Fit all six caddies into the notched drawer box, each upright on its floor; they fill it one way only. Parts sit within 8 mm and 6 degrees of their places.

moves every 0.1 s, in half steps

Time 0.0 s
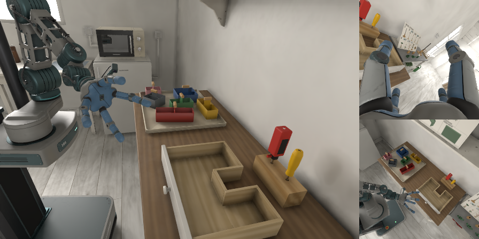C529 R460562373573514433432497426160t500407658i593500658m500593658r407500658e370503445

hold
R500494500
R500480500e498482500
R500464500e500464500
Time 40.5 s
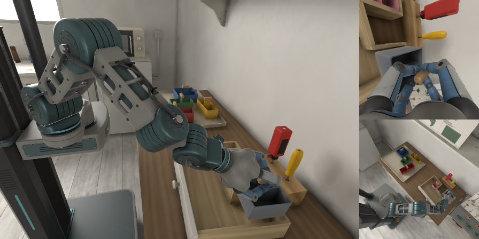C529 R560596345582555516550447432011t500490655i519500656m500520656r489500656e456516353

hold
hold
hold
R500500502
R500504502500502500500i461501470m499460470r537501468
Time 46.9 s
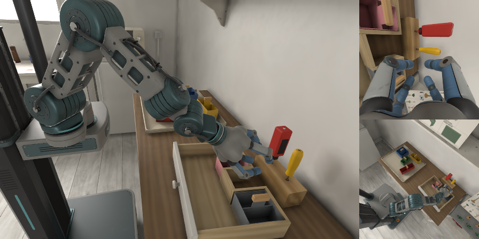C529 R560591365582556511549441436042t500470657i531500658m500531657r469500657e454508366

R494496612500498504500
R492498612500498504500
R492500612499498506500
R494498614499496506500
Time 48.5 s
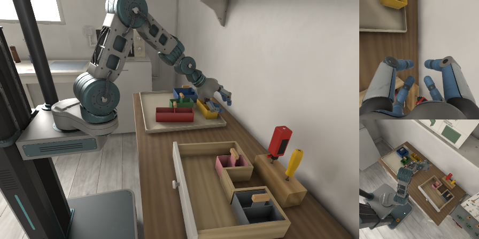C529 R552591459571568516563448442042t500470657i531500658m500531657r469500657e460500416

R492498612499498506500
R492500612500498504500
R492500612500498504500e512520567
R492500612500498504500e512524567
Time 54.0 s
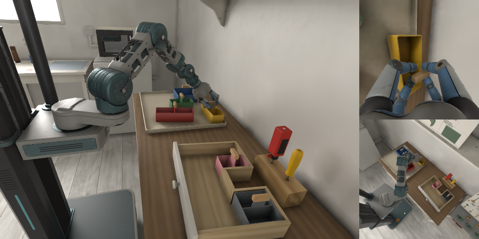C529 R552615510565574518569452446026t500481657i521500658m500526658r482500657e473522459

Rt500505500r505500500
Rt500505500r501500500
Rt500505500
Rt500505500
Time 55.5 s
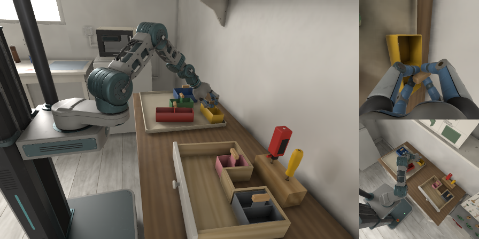C529 R552615510565574518569453446012t500490655i519500656m500521656r488500656e473522459

R498480498
R499458494
R498434478500502500500
R495422461500506500500t500521486i464500475m500466477r536500473
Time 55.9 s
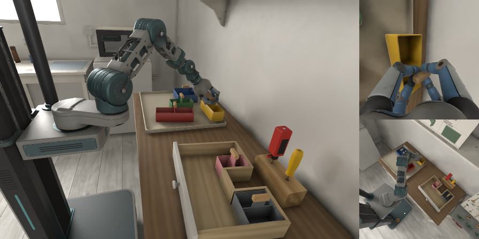C529 R552608508565574517569453445012t500490655i518500656m500521656r488500656e471517455

R492426449500518500500t500521485i463500473m500465476r537500471
R493442441500532498500t500523484i462500471m500463474r538500469
R493462443500540498500
R493474447500540498500
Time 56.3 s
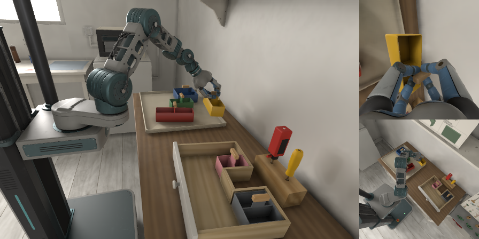C529 R551596496567574505557453433012t500490655i518500656m500521656r488500656e466510450

R494480449498540498500
R495484445498542498500
R493486441498542498500
R491486437498542498500
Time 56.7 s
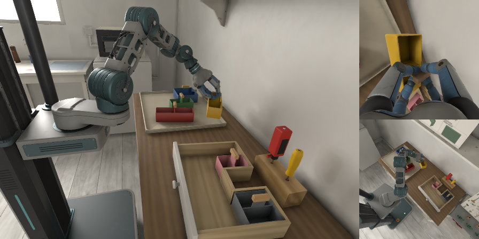C529 R550592484567573486535452420012t500490655i518500656m500521656r488500656e465510452

R492490431498542498500
R492494429498542498500
R493496423498540498500
R493496421498540498500
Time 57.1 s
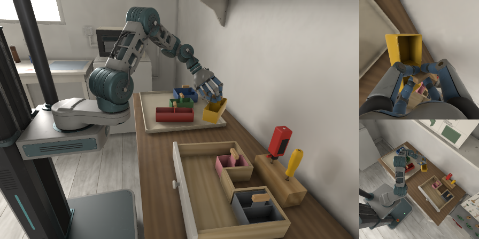C529 R548590469561572466510451413012t500490655i518500656m500521656r488500656e466510453

R493498423498540500500
R492498431498540500500
R494500435498540498500
R494500435498540498500
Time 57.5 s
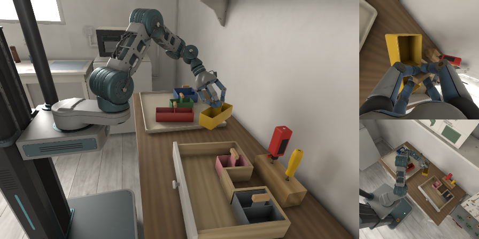C529 R546590453549571450484451414012t500490655i518500656m500521656r488500656e469511453

R494500431496540500500
R494498427496540500500
R493500419498540500500
R492502411498540498500t500522485i461499471m499463474r538499470
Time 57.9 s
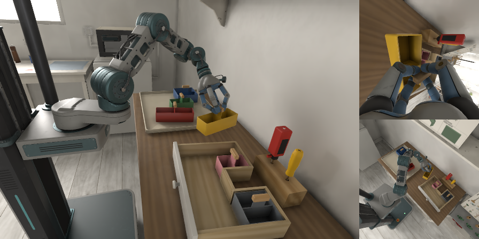C529 R545590438533570437460449423012t500490655i518500655m500521656r488500656e475514453

R492506409498540498500
R493510417498538500500
R494514427498532500500
R493518437498524500500
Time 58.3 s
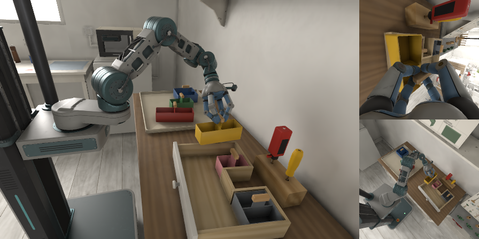C529 R543592420515569429441449437012t500490655i518500656m500521656r488500656e482517448

R496520457498514500500i461499470m499463473r538499469
R498518478498506500500i461499470m499463473r538499469
R499512494i461499470m499463473r538499469
R498506498500500500500i461499471m499463474r538499470
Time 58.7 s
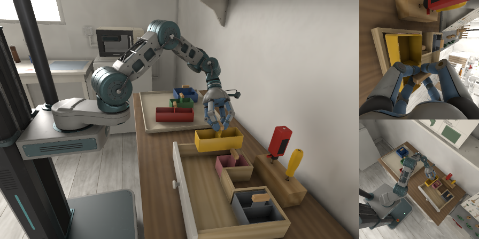C529 R542596414510568428437448442012t500490655i518500655m500521656r488500656e485519446

Ri461499471m499463474r538499470
Ri461499470m499463473r538499469
Ri461499470m499463473r538499469
Ri461499470m499463473r538499469
Ri461499470m499463473r538499469
R502502500498500502500i461498470m499463473r538499469
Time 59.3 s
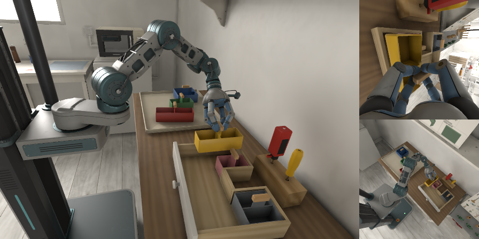C529 R542597414510569428437448442012t500490655i518500655m500521656r488500656e485519446

R502506502496502504500i461498470m499463473r538499469
R502510502494504503500i461498470m499463473r538499469
R502510504494502501500i461498470m499463473r538499469
R500510500i461498470m499463473r538498469
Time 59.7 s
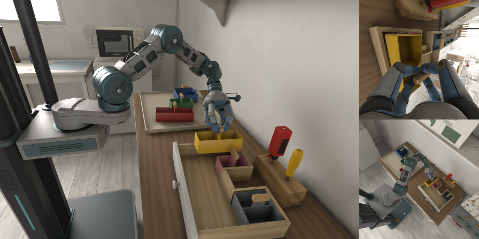C529 R543599414508566425437445445012t500490655i518500655m500521656r488500656e488523449

R500510500i461498470m499463473r538498469
R500508500i461498470m499463473r538498470
R500506502i461498470m499463473r538498470
R500504504i461498470m499463473r538498470
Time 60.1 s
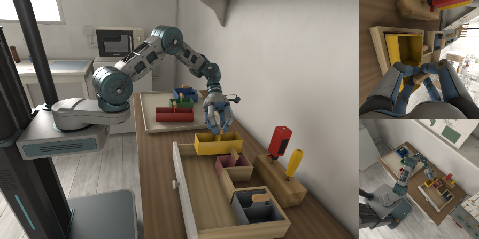C529 R543600414508566425437445445012t500490655i518500655m500521656r488500656e488524449

Ri461498470m499463473r538498470
R500500504i461498470m499463473r538498470
R498500502502502500500i461498470m499463473r538498470
R498502498504502502500t499521485i461498470m499463473r538498470
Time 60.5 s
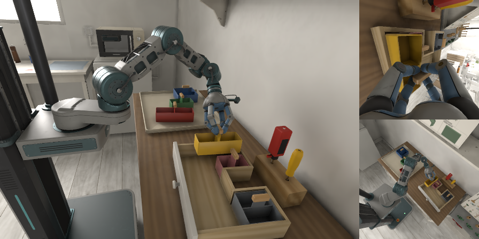C529 R542601414507566426437445445012t500490655i518500655m500521656r488500656e488524450

R501504494508500503500i461498469m499463473r538498469
R501504492510500501500i461498469m499463473r538498469
R501502494508500501500i461498469m499463473r538498469
Ri461498470m499463473r538498470
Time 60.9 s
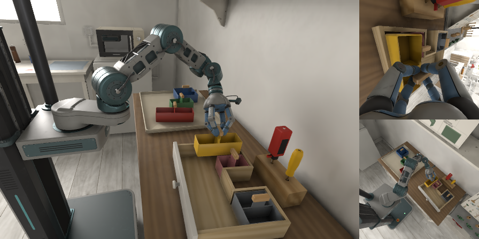C529 R543602413506570429438447442012t500490655i518500655m500521656r488500656e488522446

R500500500i461498470m499463473r538498470
Ri461498470m498463473r538498470
Ri461498469m498463473r538498469
R500502500i461498469m498463473r538498469
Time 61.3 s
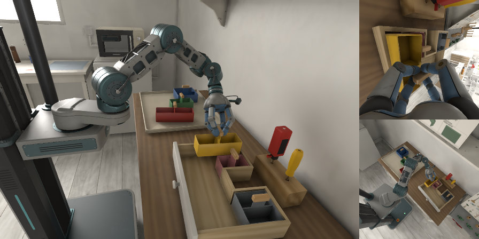C529 R543602413506570429438447442012t500490655i518500655m500521656r488500656e488522446

R500512500i461498469m498463473r538498469
R500524500i461498469m498463473r538498469
R502532500i461498469m498463473r538498469
R504534502i461498469m498463473r538498469
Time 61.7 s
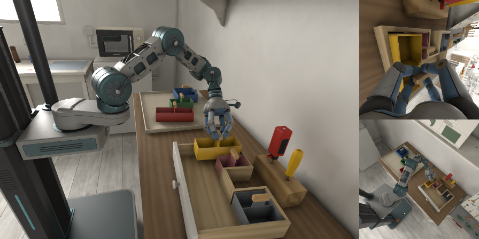C529 R543607413506570429438447442012t500490655i518500655m500521656r488500656e489524446

R506532503i461498469m498463473r538498469
R506530501i461498469m498463473r538498469
R504524500i461498469m498463473r538498469
R502518500i461498469m498463473r538498469
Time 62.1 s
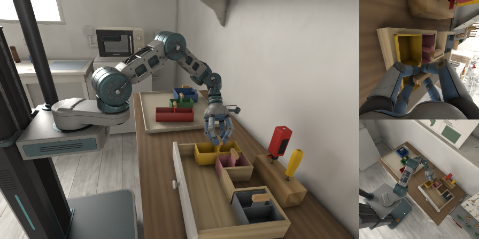C529 R544614413506570429438447442012t500490655i518500655m500521656r488500656e491528447

R500514500i461498469m498463473r538498469
R500512500i461498469m498463473r538498469
R500508500i461498469m498463473r538498469
Rt499521486i461498469m498463473r538498469
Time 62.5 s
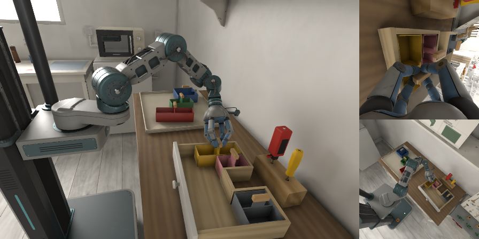C529 R544616413506570429438447442012t500490655i518500655m500521656r488500656e492530447

R500500502t499521486i461498469m498463473r538498469
Rt499521486i461498469m498463473r538498469
Rt499521486i461498469m498463473r538498469
R500500500t499521486i461498469m498463473r538498469
Rt499521486i461498469m498463473r538498469
Rt500511494i478498487m499479489r521499487
R500498500t500499500i500500501m500499500r499500500
Rt500498500i502500500m500502500r498500500
R500498500t500496500i504500500m500504500r496500500
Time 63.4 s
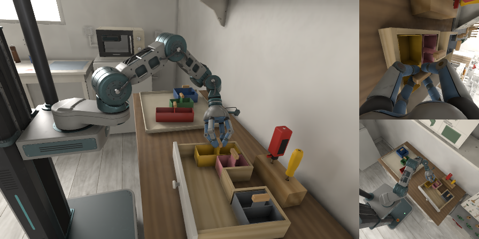C529 R544616413506570429438447442016t500488656i520500656m500523656r486500657e492530447

R500496498t500486500i511500500m500511500r487500500
Rt500481501i515500500m500515500r482500500
R500496500i512500501m500513501
Rt500493502i503500501m500503501r493500501
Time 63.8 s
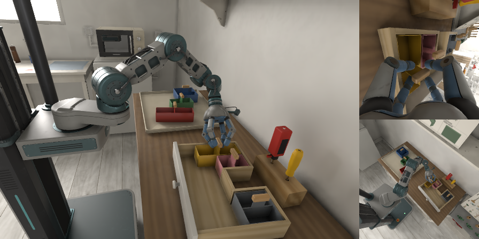C529 R544615413506570429438447442047t500471656i533500657m500536657r471500657e491529447

Rt500499501i497500501m500495501
Rm500493501
Rm500495500
hold
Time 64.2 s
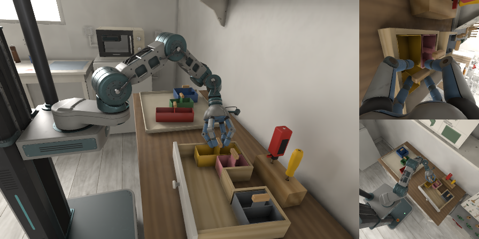C529 R544615413506570429438447442043t500469657i531500657m500531658r469500658e491529447

hold
R498480502
R497460508
R492438525500498498500
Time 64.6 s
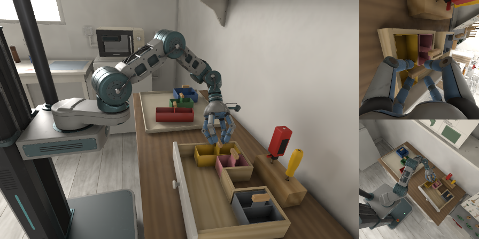C529 R544610415507570429438448442042t500469657i530500657m500531657r469500658e490527447

R486430545500496498500
R478432568501488494500
R471444584503478490500
R468458588505470486500
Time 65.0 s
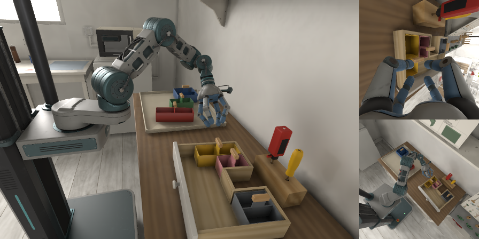C529 R539596430519571432442452434042t500469657i530500657m500531657r469500658e481517451

R468470586505468484500
R468480590507466485500
R465484597509466485500
R465486601509468487500
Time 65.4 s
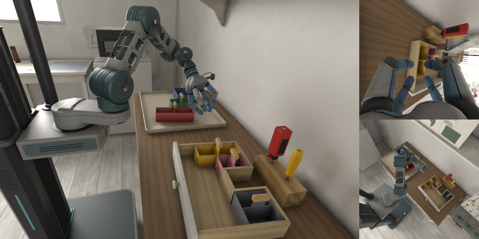C529 R532592449543571444456463419042t500469657i530500657m500531657r469500658e466509452

R465490603511468489500
R467494606511470489500
R465498603511472491500
R467500602511470491500
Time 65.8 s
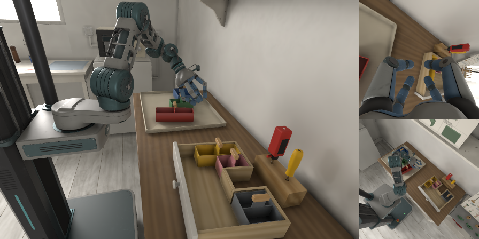C529 R526591472559571461472472408042t500469657i530500657m500531657r469500658e457506456

R467500600513466489500e465500507
R468500596515464489500e466498495
R468500594515464491500
R467500598517464493500
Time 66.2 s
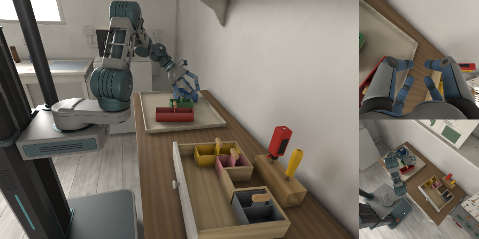C529 R519591493571569484495483402042t500469657i530500657m500531657r469500658e450506457

R467500598517466493500
R467500598517468493500
R469502602514470495500
R469506602514472497500
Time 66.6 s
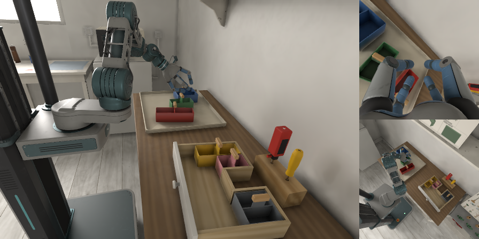C529 R512591515574566508517494402042t500469657i530500657m500531657r469500658e446506459

R469512598512474497500
R473516584510480497500
R480520567506488499500
R488522541504494500500
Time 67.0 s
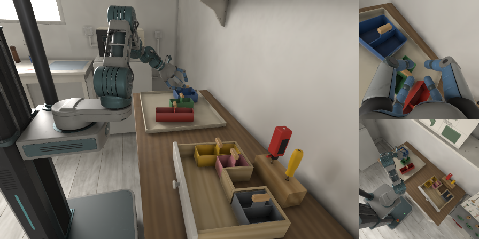C529 R507595531574564521528499404042t500469657i530500657m500531657r469500658e443510467

R494520520502496500500
R497512506
R500506500
R500502500
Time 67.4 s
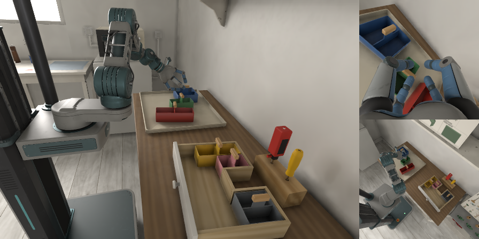C529 R506597533573564522530499404042t500469657i530500657m500531657r469500658e443512469

hold
hold
R500514498t500492500i508500500m500508500r492500500
R500530498502500500500
R500544500
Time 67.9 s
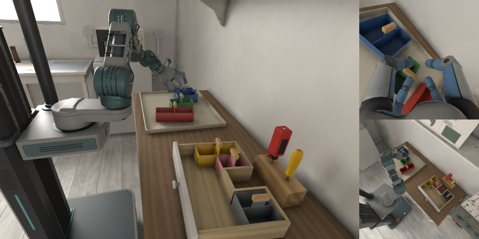C529 R506600533573564523530500404053t500464657i535500658m500536658r464500658e443513470

R500550500
R500548500m500501500
R500542500
R500530500
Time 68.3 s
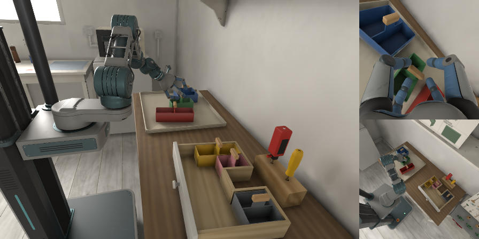C529 R506610533573564523530500404058t500462657i538500658m500539658r461500658e444518475

R500520500
hold
R500504500
hold
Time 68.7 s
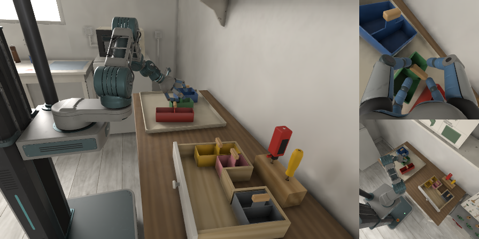C529 R506613533573564523530500404058t500462657i538500658m500539658r461500658e444520476

hold
hold
Rt500512500i488500500m500488500r512500500
hold
Rt500512500i488500500m500488500r513500500
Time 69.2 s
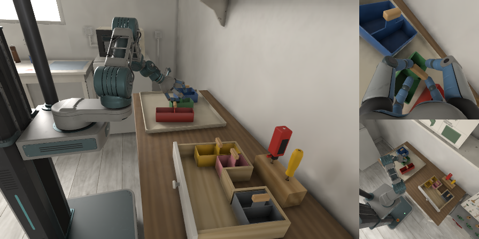C529 R506613533573564523530500405046t500468658i531500658m500533658r469500658e444520476

Rt500499499i487500499m500500499r513500499
Ri488500500r513500500
Rt500510497i493500497m500486495r507500497
Rt500523492i481500488m500469487r520500488
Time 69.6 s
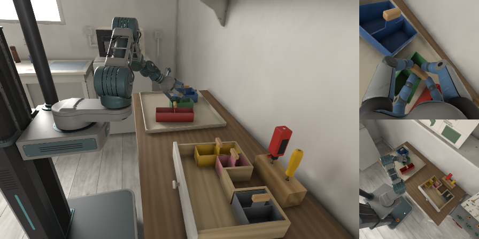C529 R506613533573564523530500404046t500468658i520500658m500533658r481500658e444520476

Rt500527488i474500481m500462481r526500480
Rt500526488r525500483
Rt500526487i478500486m500461479
Rt500527487i481500489m500460479r516500491
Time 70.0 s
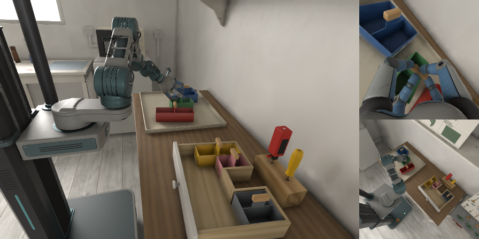C529 R506613533573564523530500404043t500470658i515500653m500532658r488500651e444520476

Rt500529485i479500487m500458476r516500491
Rt500531484i477500485m500455473r518500489
R500498500t500534481i472500481m500451468r523500485
R500482500
R500460500m500451467r522500486
R500430500i474500482r521500487
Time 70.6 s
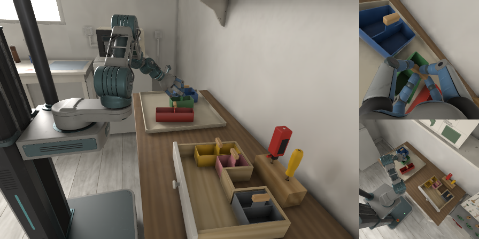C529 R506607533573564523530500405043t500470658i514500652m500532658r489500651e444517474

R500410496
R503400486
R507404468500502500500
R511422439500508500500t500534480i474500483r520500488
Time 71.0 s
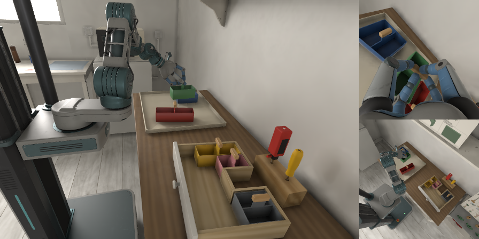C529 R507587528573564523529500404043t500470658i514500652m500532658r489500651e443507463

R516446411500518500500
R517466397500528500500
R519480393498534500500i475500483r519500489
R519488393498536500500
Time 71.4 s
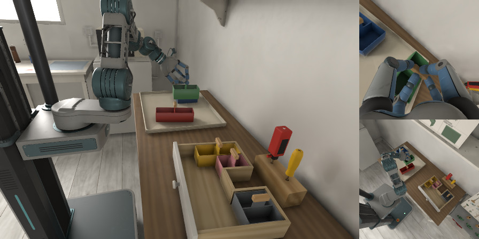C529 R511581507576564508510500400043t500471658i514500652m500532658r489500651e444501451

R519492393500538500500
R519496393500538500500i475500484m501450466r518500490
R519498395498536500500
R519500399498538500500
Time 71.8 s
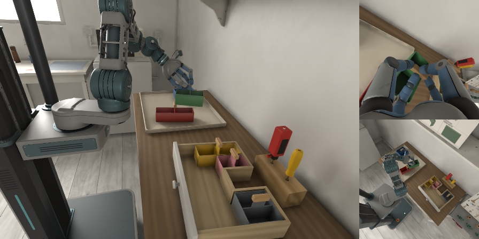C529 R515580484576564488484500401043t500471658i514500652m500532658r489500651e445499445

R516500403500540500500
R516500407500540500500i476500485m501450466r517500491
R518498407498540500500e515508487
R518498405498540500500t500535479m501450465
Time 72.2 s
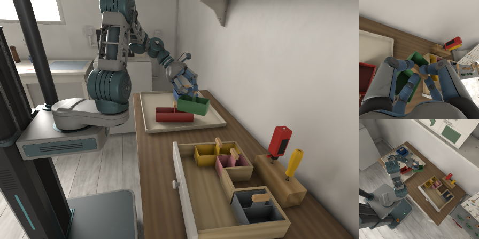C529 R519580464569564467457500410043t500471658i514500652m500532658r488500651e447500442

R518500405500540500500
R518500407500540500500m501450465r516500492
R518500407498540500500
R518500407498538500500
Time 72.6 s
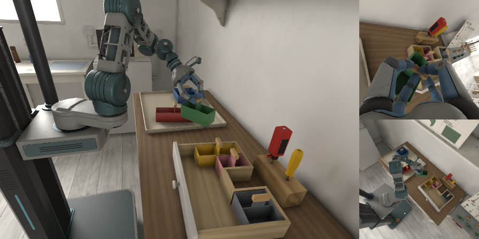C529 R522580443557564448433500426043t500471658i514500652m500532658r488500652e452501439

R518498405500538500500i477500486m501450465
R519498399500536500500m501450465r515500493
R519502395500534500500m501450464
R521504391500532500500t500535478m501450464
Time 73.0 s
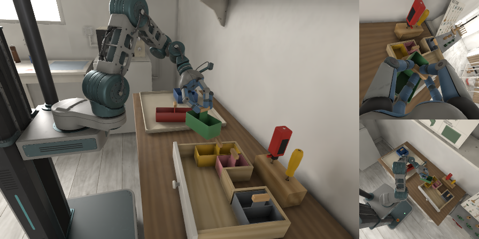C529 R526580422541565436416500446043t500471658i514500653m500532658r488500652e458501434

R521506391498534500500m501450464r514500493
R519508395498536498500m501450463
R519514401500538498500m501449463
R519522401500538500500m502449463r514500494
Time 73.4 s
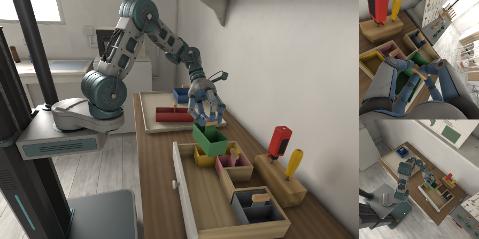C529 R530583399523565427405500470042t500471658i514500653m500532658r488500652e467504429

R518530403500534500500i478500487m502449463r513500494
R515538423498522500500m502449463
R511540447498512498500m502449463
R506534474500506498500t500536478m502449463r513500495
